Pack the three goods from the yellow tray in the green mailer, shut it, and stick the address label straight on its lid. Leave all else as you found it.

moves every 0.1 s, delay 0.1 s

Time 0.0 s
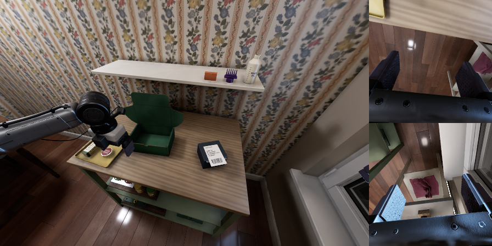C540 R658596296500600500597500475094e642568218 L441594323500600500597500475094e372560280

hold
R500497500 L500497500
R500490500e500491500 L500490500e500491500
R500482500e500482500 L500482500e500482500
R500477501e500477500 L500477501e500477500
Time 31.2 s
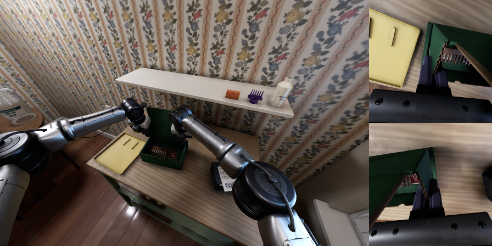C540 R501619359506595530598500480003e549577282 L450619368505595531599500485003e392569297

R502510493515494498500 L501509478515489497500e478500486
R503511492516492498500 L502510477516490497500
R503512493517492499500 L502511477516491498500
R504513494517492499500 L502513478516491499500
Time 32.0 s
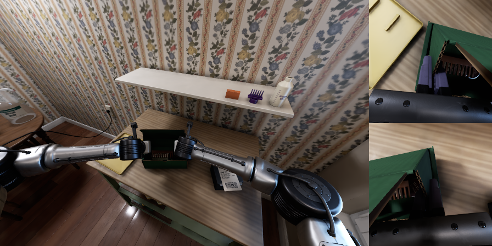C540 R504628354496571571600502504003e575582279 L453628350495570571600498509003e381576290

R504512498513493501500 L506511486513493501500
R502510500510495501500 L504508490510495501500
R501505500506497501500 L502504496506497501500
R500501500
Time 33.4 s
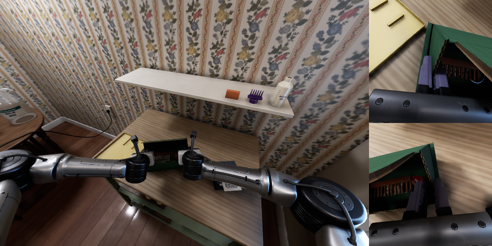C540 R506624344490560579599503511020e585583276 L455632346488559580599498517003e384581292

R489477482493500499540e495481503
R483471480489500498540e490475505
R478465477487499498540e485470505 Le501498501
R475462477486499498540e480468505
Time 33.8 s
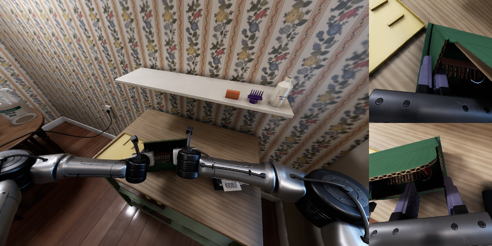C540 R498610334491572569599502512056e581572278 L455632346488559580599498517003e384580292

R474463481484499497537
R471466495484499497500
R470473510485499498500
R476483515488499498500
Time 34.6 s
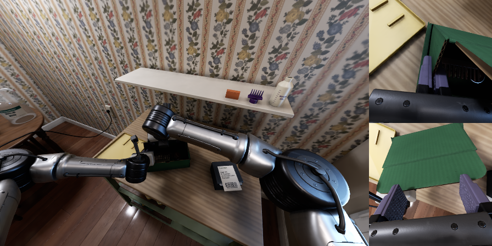C540 R483597339494590544599500513088e558563281 L455632346488559580599498517003e384580292

R500503503
R500502501500500500500
hold
hold
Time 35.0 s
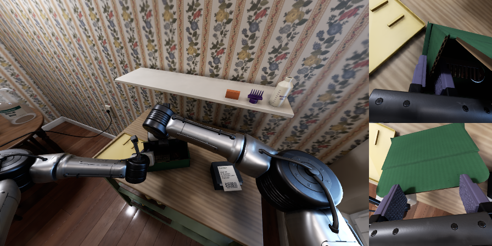C540 R482598339494590543599500513088e557563281 L455632346488558580599498517016e384580292

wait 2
L500497487497504502500
L498494474495508504500
L491490471494512506500
L482487477493514508500
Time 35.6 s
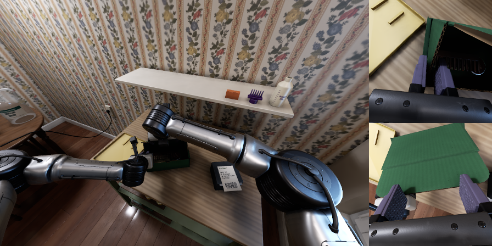C540 R482598339494590543599500513088e557563281 L454630339492562578600502509016e379578288

L470484492492515509500
Re500500500 L463484507492515508500e465484463
L464487520492516508500
L471491528492516508500
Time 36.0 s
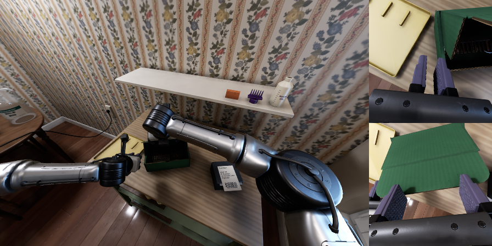C540 R482598339494590543599500513088e557563281 L440623339502571571597515483016e366572274

L485498536491516509500
L497504542492515509500
L507509547492516509500
L511513548492516508500e531492532
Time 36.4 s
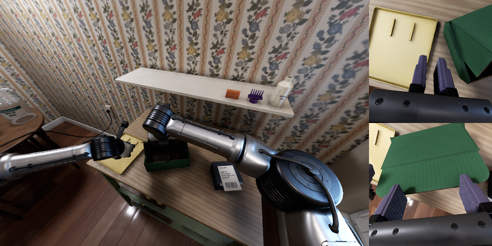C540 R482598339494590543599500513088e557563281 L436624353507579561590522462016e370570279

L514513546492516508500e536493534
L516512542493515509500e538496532
L518513536492515509500e540498530
L519513530492516509500
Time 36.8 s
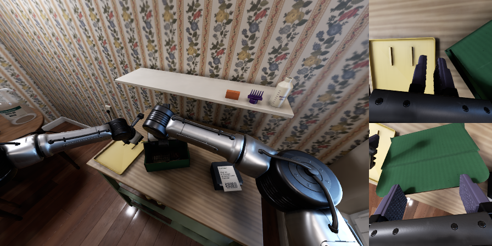C540 R482598339494590543599500513088e557563281 L442629372510586550575526440016e386568293

L521511524492516509500
L523512518492516509500
L525511512492516509500
L525510507492516509500
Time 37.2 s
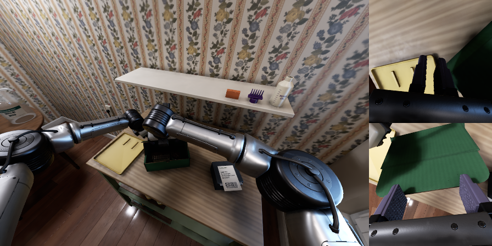C540 R482598339494590543599500513088e557563281 L451634382508593536555526421016e402570302

L527508503492516508500
L527509501492515508500
L527509501493515509500
L526509500493515508500
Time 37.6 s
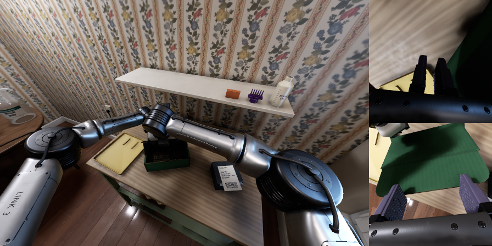C540 R482598339494590543599500513088e557563281 L462638384504597523532521408016e418573308

L521506499494512506500
L515505497496508504500
L509504492498504503500e506497501
R501502500501500500500 L505503488e497494500
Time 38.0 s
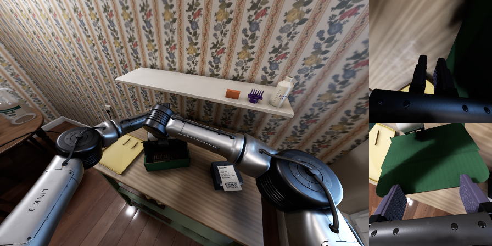C540 R482598339494590543599500513088e557563281 L471641382498599515515515402016e427575310

R502507496508499500500 L501501491
R503514492515499501500 L500501496500500500500
R503518491519499502500
R502520492519500502500
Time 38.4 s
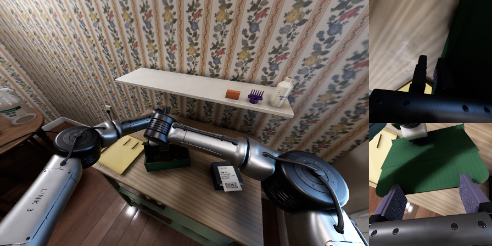C540 R483602336491580559599500515088e564565281 L471641380498599515515515402015e425574309

R501524494517500502500e512510499
R501527497514500502500 L501500499
R500528501509500501500
R500527505504500500500
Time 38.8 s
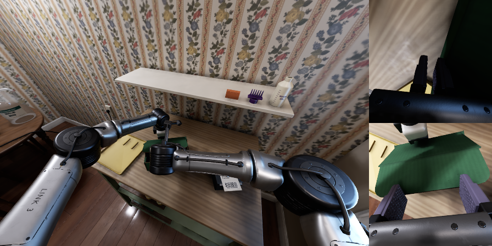C540 R483611334489567573599500515088e567570281 L471641380498599516515516402014e425574309

R499526508499500500500
R499524508496500499500
R500509503494500499500
R501493496493500499500 L500498499
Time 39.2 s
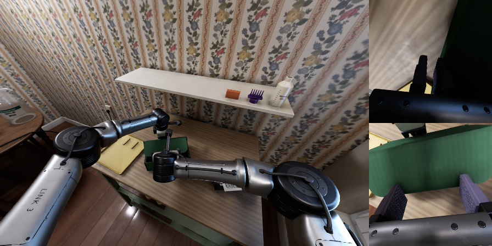C540 R483620336489569571599500515088e566575281 L471641380498599515515516402015e425574309

R501486495494500499500 L498485500
R500488496495500499500e498487500 L495470499
L493464485
R499498500 L494468468e467472491
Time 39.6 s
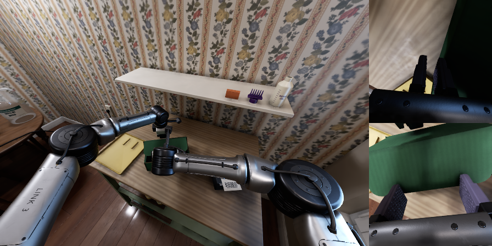C540 R483615334490575565599500515088e566571281 L470633379498599515515515402016e420568308

L494477463e467476489
L496486470
L498494483
hold
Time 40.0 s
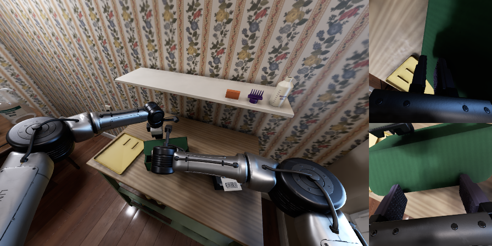C540 R483615334490575565599500515088e566571281 L468624366498599516515516402015e410561304

R501500501
hold
R501501502
R502507505503500500500 L500501499
R502514509506500501500 L500501499499499501500
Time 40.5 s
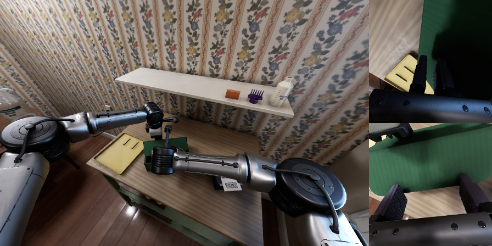C540 R483615334490575565599500516088e566572281 L468624366498599516515516402015e409561304

R502518512507500501500 L500502498
R501518512506501501500
R500516512504501500500 L500503498
R500515511500501499500 L500504497
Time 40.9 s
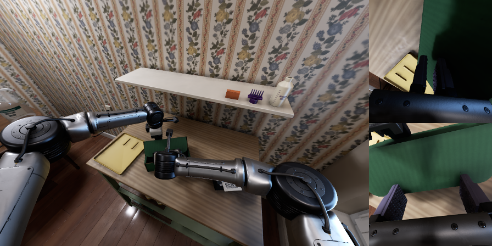C540 R483622338488569571599500516089e566577281 L468623366497599515516516403015e410561304

R500513508497501499500 L500504496
R500511506494501499500 L500505496
R501512504492501499500 L501506495
R501513502491501499500e495501500 L501508494
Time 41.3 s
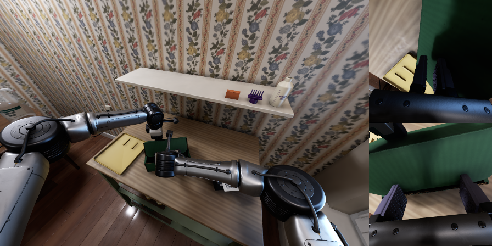C540 R483627341489574567599500517088e563580281 L468624365497599515516516403015e409561304

R502515499492501498500 L501509493
R502515498493501498500 L501510493
R501514497495501499500 L501511494
R501511497497501500500 L501511494
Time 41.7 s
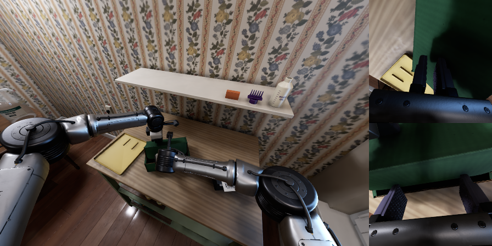C540 R483634340491581558599500516088e561582281 L468628362497599515516515403015e409563304

R501507496 L501512495
R502502495499501500460 L500512495
R503496488500501499460 L500513495
R504492483500501499460 L500514496
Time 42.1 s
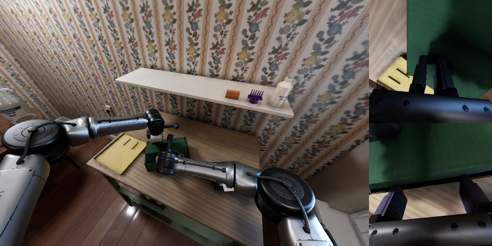C540 R484635337491582557599500516088e563582281 L468631361497599515516515403015e408564304

R504491481501500499500 L500515496
R506493484501498499460 L500515497
R509495491502497497460e510492499 L500514498
R511497497504495495463e509491499 L500512499
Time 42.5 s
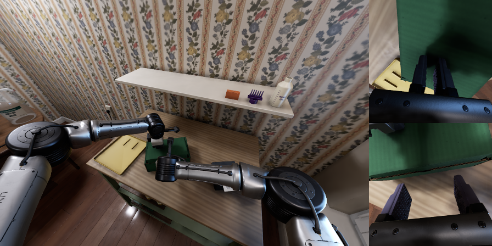C540 R486632330491581558598498517063e567580281 L469636360497599515516515402015e408567305

R516498500506493492500e513489498 L499509500
R521500501507491490500e515489497 L499507500e502502501
R522499501508490489500e516489497 L499506500e503498501
R522498501508491490500e516490496 Le501498500
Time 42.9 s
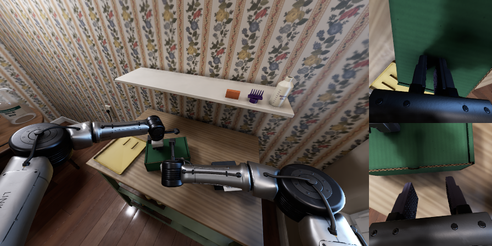C540 R493631331494576564595484527048e573575280 L469638359497599515516515402016e408567305

R518499501507493492500e512493497
R513500501505494494500 L499503500500500500500
R506500500
R502500500501499499500
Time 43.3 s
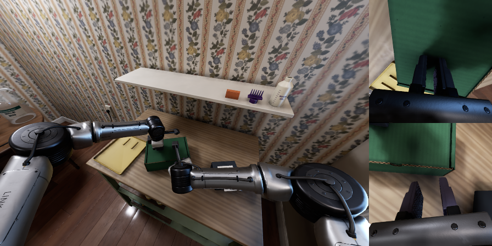C540 R500631331495571571589471535030e578572278 L469638359498599515516515402016e408567305

hold
hold
hold
hold
R506500495502498497500 L498494501
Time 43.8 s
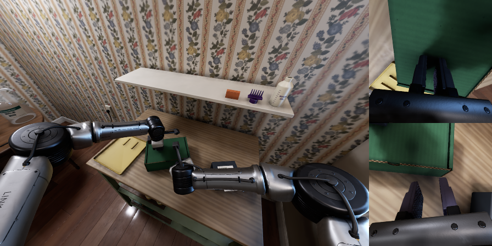C540 R500631331495570571589471535030e578572278 L469638359498599515516515402016e408567305

R514500491505494493500 L496485504500500501484
R520500488508491491500 L492482510501500500500
R524501486509490489500e519489493 L488486516502500500500
R526501484509489488500 L485490518
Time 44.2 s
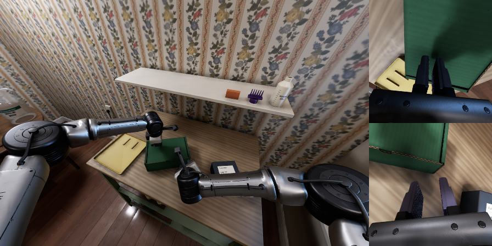C540 R508631326495563577580456541030e584569276 L465632363497599516516516403001e407564304

R525500484509489488500 L486494517501499501500
R526500484509489488500 L492497510
R526500483510489488500e519493490 L498500503501500500500
R525501483510489488500e519492490
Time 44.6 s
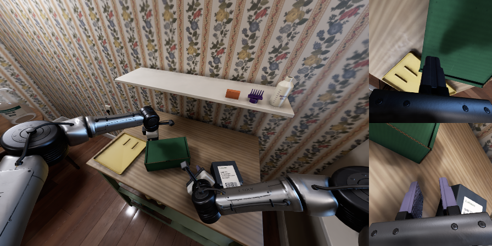C540 R519631319492553585563437545030e594566272 L461630368497598517517517403000e407564304

R524501483509489488500e519494489
R525501484509489488500e529506484
R525501484510490488500e536518480 L500500500
R526501483510490488500e539523475
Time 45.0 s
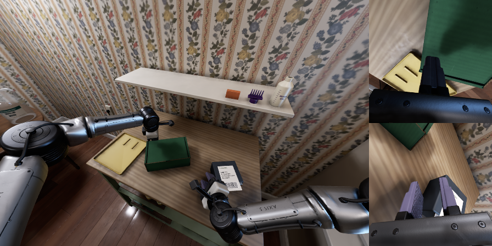C540 R530631312486542590543421544030e605568266 L461630368497598517517518403000e407565304

R524500483510489488500e539523471
R524501483509489488500e539521468
R525501483509489488500e537520463 Le500500500
R525501483510489488500e537519459
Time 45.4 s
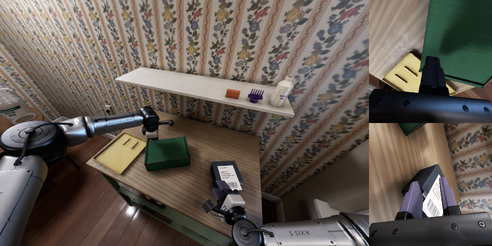C540 R541631305478533592521410537030e622577252 L461630368497598517517518403000e406564304

R525500483510489489500e534519455
R524501483510489489500e532518452
R523501483509489489500e527516451
R519501486508491490500e522512457
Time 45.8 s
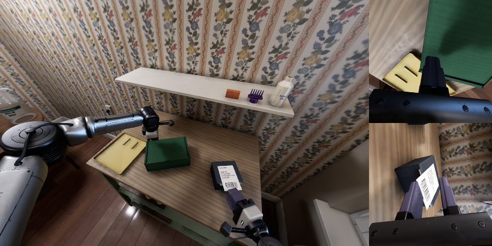C540 R551631298467524592500403525030e636584232 L461630368497598517517518403000e406565304

R514501490506493493500e514505470
R508501495e507502484
R503500499501499499500
hold
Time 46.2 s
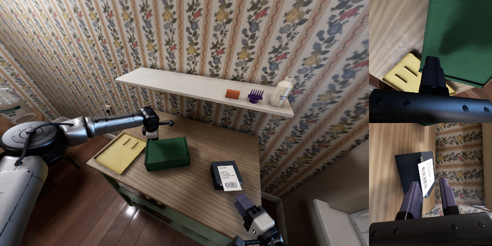C540 R555632295463521591492402519030e639586224 L461630368497598517517518403000e406565304

hold
R500508506
R500515512
R499515515
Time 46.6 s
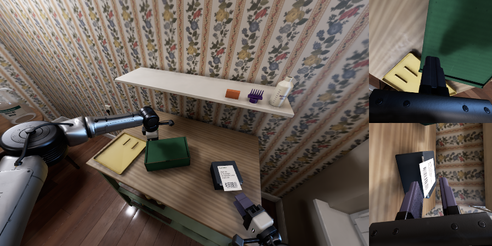C540 R555635297463521591492402519030e638588226 L461630368497598517517518403000e406565304

R499512516
R500508516
R499503516500500500470
R499501515
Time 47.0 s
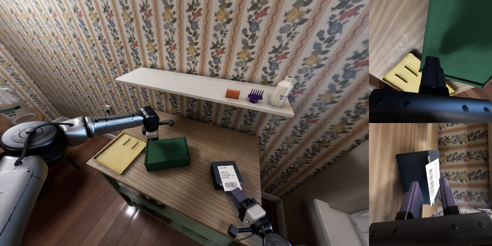C540 R554638304463521591492402519030e636590230 L461630368497598517517518403000e407565304

R499500514e495496511
R500500509e497496507
hold
hold
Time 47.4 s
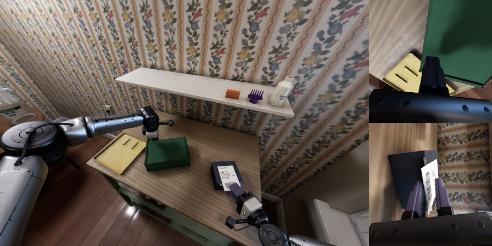C540 R554639308463521591492402519004e634589233 L461630368497598517517518403000e407565304

hold
hold
hold
hold
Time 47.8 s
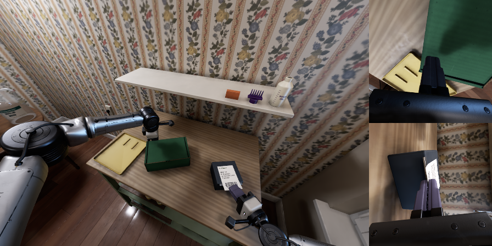C540 R554638308463520591492402519000e635589233 L461630368497598517517518403000e407565304

R500494500499501500500
R500486500
R500481502
R500480504
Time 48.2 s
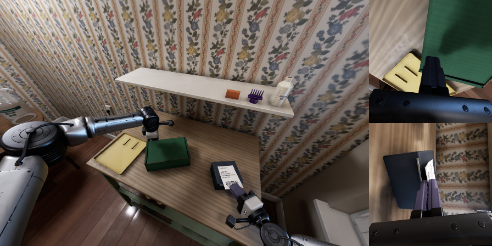C540 R554633308464521591493402520000e635586233 L461630368497598517517518403000e407565304

R500480505
R500479504e500483502
R499478504
R497478504
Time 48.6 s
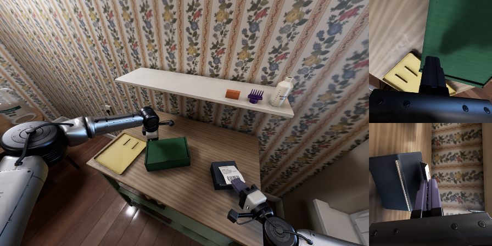C540 R554623311464521591492402520000e635580233 L461630368497598517517518403000e407565304

R490484507500499500500
R481492511
R468497518500499500500e479497534
R457500523500498500500e469499544
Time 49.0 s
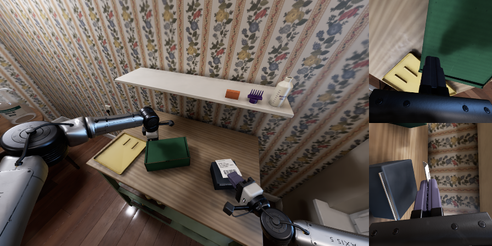C540 R546620315463521590492402520000e631577241 L461631368497598517517518403000e407565304

R451501526500498500500e464500546
R451502526e460501544
R451501526500498500500e458501540
R450503527e457505536
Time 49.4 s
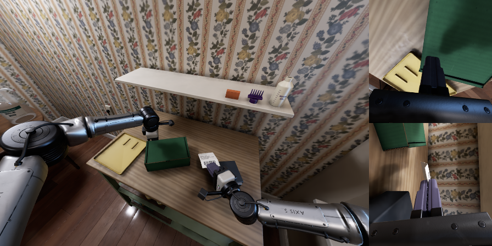C540 R525620326460521589492402520000e614577260 L461630368497598517517518403000e407565304

R450502526500498500500e457503532
R450501526500498500500e455502529
R451502526500498500500e455505525
R451501526500498500500e454504522
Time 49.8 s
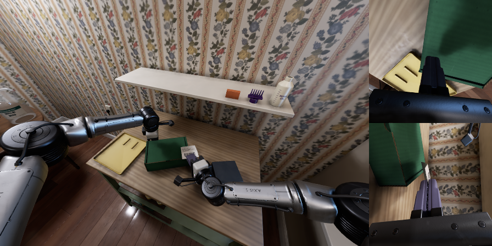C540 R501622339457521588491402519000e594579272 L461630368497598517517518403000e407565304

R451502526500498500500e453505519
R453501525500498500500e453505516
R461501521e461503511
R472501515500499500500
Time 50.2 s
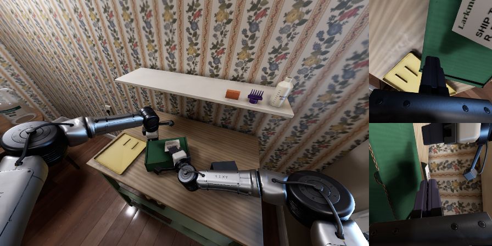C540 R484622347455521587491402519000e574581279 L461630368497598517517518403000e407565304

R486501508
R496500503
hold
hold
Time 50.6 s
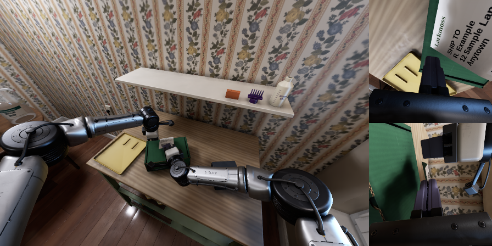C540 R480622350455521587491402519000e570581280 L461630368497598517517518403000e407565304

R501510499
R502519498500499499500 L502500501
R502522496 L512501503
R502519496 L524502506
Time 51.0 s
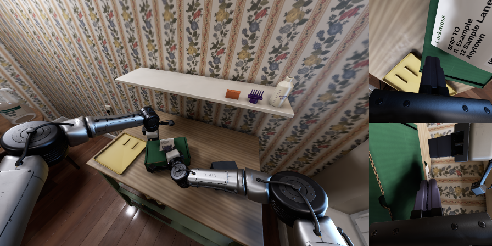C540 R480629348454522586490402519000e571586280 L465630369497598517517518403000e408565305

R502517496 L530504508e529502509
R501514497 L529505508e528502507
R500508498 L521510505e522506506
L512515502e514508504
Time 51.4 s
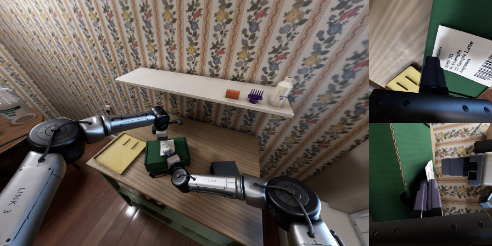C540 R480634347454521586490402519000e571591279 L475633371497598517517517403000e420567308

L505515501
R500500500500500500512 L502511501
L500506501
hold
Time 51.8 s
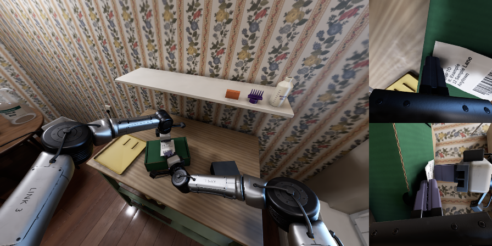C540 R481634348454521586490402519003e571591279 L476637372497598517517517403000e422569308

L500502500
hold
hold
R502500488e504497500 L500501500
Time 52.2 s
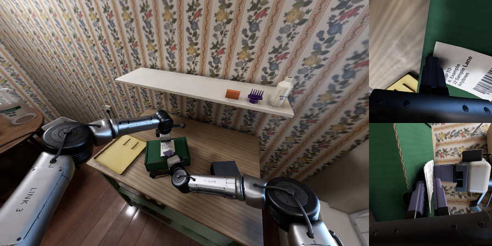C540 R481634347454521586490402519012e571591279 L476638372497598517517517403000e422569309

R503500476501500500500e510499498 L500502500
R504501470e512501497
R504502471e511503497
R503503479500501501500e507502498
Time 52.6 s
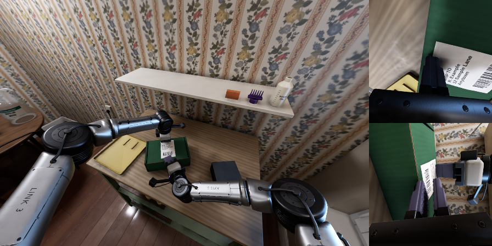C540 R482634336454521587490402518012e575591278 L476638372497598517517518403000e422569309

R501505488e504505498
R500510497e498508499
R500515502e498512498
R499516505e497512498
